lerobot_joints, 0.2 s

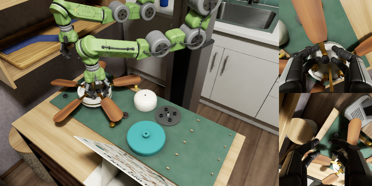R joints 4 2 85 25 120 148 -28, 554 -228 173, 0 1 -100, -81 59 0, 31, tips 19 -24 146, 18 23 147, -18 24 146, -18 -23 147. L joints -17 9 67 31 129 136 -53, 564 55 109, 0 0 -100, 95 -32 0, 32, tips 19 24 147, 18 -24 147, -18 -24 146, -18 24 146. Torso joints 732. Base. Camera 812 760 786, -41 -59 -69, -81 59 -3
{"right_j1.pos": 3.9, "right_j2.pos": 2.5, "right_j3.pos": 85.5, "right_j4.pos": 25.0, "right_j5.pos": 120.2, "right_j6.pos": 148.1, "right_j7.pos": -27.7, "right_grip.pos": 25, "right_thumb_x.pos": 18.7, "right_thumb_y.pos": -23.8, "right_thumb_z.pos": 146.4, "right_index_x.pos": 18.4, "right_index_y.pos": 23.2, "right_index_z.pos": 146.9, "right_middle_x.pos": -18.4, "right_middle_y.pos": 23.5, "right_middle_z.pos": 146.4, "right_ring_x.pos": -18.4, "right_ring_y.pos": -23.1, "right_ring_z.pos": 146.5, "left_j1.pos": -16.5, "left_j2.pos": 9.5, "left_j3.pos": 66.7, "left_j4.pos": 30.9, "left_j5.pos": 128.7, "left_j6.pos": 136.2, "left_j7.pos": -53.4, "left_grip.pos": 25, "left_thumb_x.pos": 18.5, "left_thumb_y.pos": 23.6, "left_thumb_z.pos": 146.7, "left_index_x.pos": 18.4, "left_index_y.pos": -24.0, "left_index_z.pos": 146.6, "left_middle_x.pos": -18.4, "left_middle_y.pos": -24.0, "left_middle_z.pos": 146.3, "left_ring_x.pos": -18.4, "left_ring_y.pos": 24.2, "left_ring_z.pos": 146.4, "t1.pos": 731.9, "forward.pos": 0.0, "left.pos": 0.0, "turn_left.pos": 0.0}

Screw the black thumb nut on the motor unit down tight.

{"right_j1.pos": 3.9, "right_j2.pos": 2.5, "right_j3.pos": 85.4, "right_j4.pos": 25.0, "right_j5.pos": 120.2, "right_j6.pos": 148.0, "right_j7.pos": -27.7, "right_grip.pos": 25, "right_thumb_x.pos": 18.7, "right_thumb_y.pos": -23.8, "right_thumb_z.pos": 146.3, "right_index_x.pos": 18.4, "right_index_y.pos": 23.0, "right_index_z.pos": 146.8, "right_middle_x.pos": -18.4, "right_middle_y.pos": 23.9, "right_middle_z.pos": 146.4, "right_ring_x.pos": -18.4, "right_ring_y.pos": -23.2, "right_ring_z.pos": 146.5, "left_j1.pos": -16.8, "left_j2.pos": 7.9, "left_j3.pos": 63.9, "left_j4.pos": 37.7, "left_j5.pos": 125.0, "left_j6.pos": 141.3, "left_j7.pos": -27.4, "left_grip.pos": 25, "left_thumb_x.pos": 18.5, "left_thumb_y.pos": 23.7, "left_thumb_z.pos": 146.7, "left_index_x.pos": 18.4, "left_index_y.pos": -23.6, "left_index_z.pos": 146.5, "left_middle_x.pos": -18.4, "left_middle_y.pos": -23.5, "left_middle_z.pos": 146.4, "left_ring_x.pos": -18.4, "left_ring_y.pos": 24.0, "left_ring_z.pos": 146.5, "t1.pos": 732.2, "forward.pos": -0.2, "left.pos": 0.1, "turn_left.pos": 0.0}
